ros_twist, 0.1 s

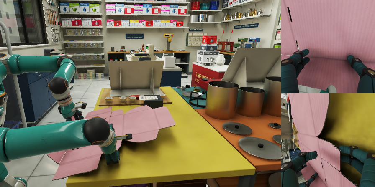R 670 -186 860, 14 73 -67, 8 -68 -73, 48, tips 0 -33 129, 12 32 131, -12 32 131. L 488 1 842, 18 19 -97, -5 -98 -20, 100, tips 0 59 145, 12 -57 147, -12 -58 147. Base. Camera 714 -809 1254, 9 95 -29, 100 -10 0

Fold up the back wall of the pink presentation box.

right_twist: {linear: {x: 0.003, y: 0.071, z: 0.005}, angular: {x: 0.00, y: 0.00, z: 0.00}}
right_gripper: {position: 0.048}
right_thumb: {thumb_x: 0.000, thumb_y: 0.000, thumb_z: 0.000}
right_index: {index_x: 0.000, index_y: 0.000, index_z: 0.000}
right_middle: {middle_x: 0.000, middle_y: 0.000, middle_z: 0.000}
left_twist: {linear: {x: 0.000, y: 0.000, z: 0.000}, angular: {x: 0.00, y: 0.00, z: 0.00}}
left_gripper: {position: 0.099}
left_thumb: {thumb_x: 0.000, thumb_y: 0.000, thumb_z: 0.000}
left_index: {index_x: 0.000, index_y: 0.000, index_z: 0.000}
left_middle: {middle_x: 0.000, middle_y: 0.000, middle_z: 0.000}
cmd_vel: {linear: {x: 0.000, y: 0.000}, angular: {z: 0.00}}
